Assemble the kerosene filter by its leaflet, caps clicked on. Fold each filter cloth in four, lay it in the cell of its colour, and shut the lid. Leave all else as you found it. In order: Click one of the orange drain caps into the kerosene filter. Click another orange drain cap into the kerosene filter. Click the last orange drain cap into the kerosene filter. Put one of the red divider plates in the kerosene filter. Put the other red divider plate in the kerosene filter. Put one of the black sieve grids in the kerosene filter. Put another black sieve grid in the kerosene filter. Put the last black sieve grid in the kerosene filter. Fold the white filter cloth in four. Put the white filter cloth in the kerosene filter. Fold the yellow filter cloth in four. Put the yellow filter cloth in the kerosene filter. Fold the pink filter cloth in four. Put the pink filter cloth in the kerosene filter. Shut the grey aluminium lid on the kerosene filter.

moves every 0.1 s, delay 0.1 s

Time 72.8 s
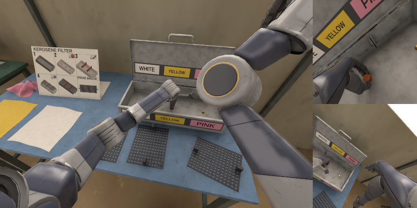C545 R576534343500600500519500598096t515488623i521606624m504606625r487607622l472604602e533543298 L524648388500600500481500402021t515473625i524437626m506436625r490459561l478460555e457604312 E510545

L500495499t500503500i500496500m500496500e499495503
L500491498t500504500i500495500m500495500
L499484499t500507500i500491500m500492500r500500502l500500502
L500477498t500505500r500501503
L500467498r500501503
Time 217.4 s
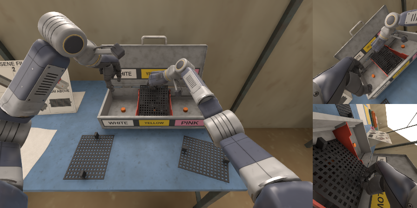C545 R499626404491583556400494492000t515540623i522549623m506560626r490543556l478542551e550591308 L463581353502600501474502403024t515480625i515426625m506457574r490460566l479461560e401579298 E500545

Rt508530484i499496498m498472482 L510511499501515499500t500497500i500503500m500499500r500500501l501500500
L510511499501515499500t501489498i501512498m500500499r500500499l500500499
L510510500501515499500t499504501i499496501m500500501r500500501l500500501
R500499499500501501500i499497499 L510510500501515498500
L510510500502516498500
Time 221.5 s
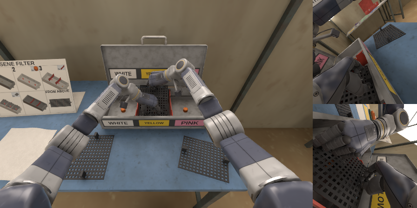C545 R499626404491583556400494493000t515540623i522549623m506560626r490543556l478542551e550592307 L496643367516599499401516505018t515477624i515430625m506457574r490460566l478461560e431602303 E500545

L500502499
hold
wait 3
Lt500495500i500504500
hold
Li500504500
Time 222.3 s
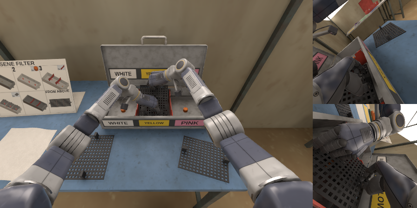C545 R499626404491583556400494493000t514540623i522549623m506560626r490543556l478542551e550592307 L496645367516599499401516505017t515476624i515431625m506457574r490460566l478461560e431602303 E500545

Lt500496500i500504500
Li500504500
Lt500497500i500504500
Lt500497500i500504500
Lt500497500i500504500
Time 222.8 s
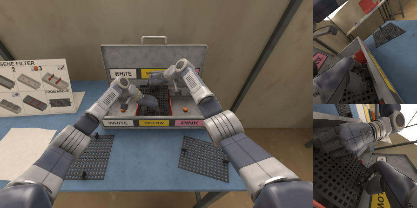C545 R499626404491583556400494493000t514540623i522549623m506560626r490543556l478542551e550592307 L496645367516599499401516505007t515469624i515437625m506457574r490460566l478461560e431602303 E500545

Lt500497500i501504500
Lt500497500i501505500
Lt500496500
Lt500496499i500504499
Lt501486495i502514494m500500498r500500498l501500498
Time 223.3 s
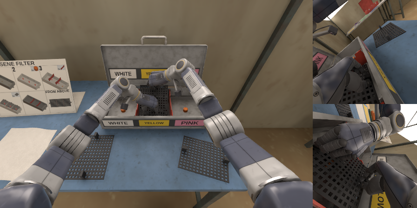C545 R499626404491583556400494493000t514540623i522549623m506560626r490543556l478542551e550592307 L496645367516599499401516505001t515466625i516442626m506457574r490460566l478461560e431602303 E500545

Lt502476490i504524489m500500497r500500497
Lt503474488i505526487m500500497l501500497
Lt503474488i505526487m500500497r500500497
Lm500500497r500500497l500500498
Lt503475489m500500497r500500497l500500498
Lm500500497r500500497l500500498
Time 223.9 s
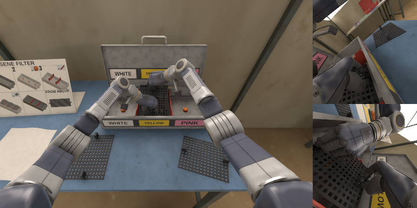C545 R499626404491583556400494493000t514540623i522549623m506560626r490543556l478542551e550592307 L496645367516599499401516505000t515464623i516443625m506456569r490460561l479461556e432602303 E500545

hold
Lm500500497r500499497l500499498
Rt505528486i500501500
Lm500500497l500499498
R500500499
R500501500 Lm500499498r499499499l500499498
R500502500
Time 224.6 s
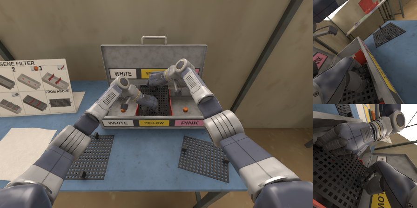C545 R499626404491583555400494493000t514540623i522549623m506560626r490543556l478542551e550591307 L496645367516599499401516505000t515464624i516443625m506456564r490459557l478459552e431602303 E500545

R500503500
R500502500 Lr500498499
hold
hold
R500499498501500500500t503524489i500502501m498474483
Rt502519492i501509503m498474482
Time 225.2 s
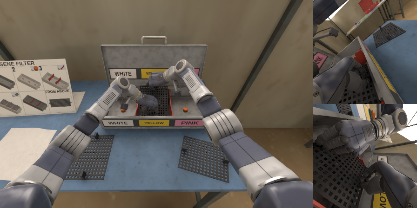C545 R499628405491583555400494492000t514540623i522549623m506560626r490543556l478542551e549590308 L496645367516599499401516505000t515464624i516443625m506455563r490457556l478458551e432602303 E500545

Rt501499501i501526506m498474474r500499502
Rt500474504i499539505m498476459r500499503l500499501
Rt498460502i495540500m499485457r500498507l500499504
Rt499466498i495529496m500494462r500498508l501498507
Rt501474496i494518495m501501480
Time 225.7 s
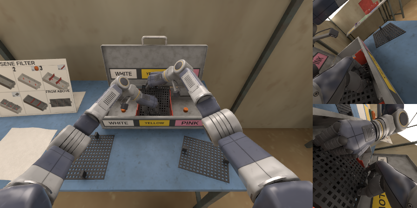C545 R498627405490582556401494492035t514515627i521587629m505543596r490541559l478541552e549590308 L496645367516599499401516505000t515463623i516443625m506455563r490457556l478458551e432602303 E500545

Rt502486497m501501493r500500504
R500499498t501493498l500500502
hold
Rm500500499
hold
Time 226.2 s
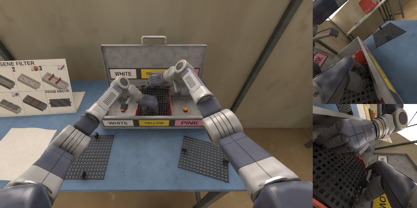C545 R499628405491582556400494493070t515488623i516603625m506544575r490540566l478540559e549591308 L496645367516599499401516505000t515463623i516443625m506455563r490457556l478458551e432602303 E500545

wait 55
Lt504476490i505527487
hold
hold
hold
hold
hold
hold
hold
hold
hold
hold
hold
hold
hold
hold
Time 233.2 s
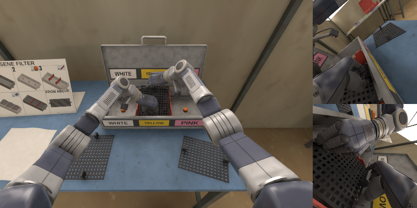C545 R499628405491582556400494492070t515488623i516603625m506544574r490541566l478540559e549591308 L496645367516599499401516505000t516464624i517443625m506455563r490457556l478458551e432602303 E500545

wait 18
R501498498500501500500t500510501i499494500
R501497499500502500500t500516501i499488500
R500496499500503499500t500514501i500487501
R500495499500504499500t500512500i500488500
R500496500500505500500t500513500i500488500
R501497500500505500500t500513500i500489500
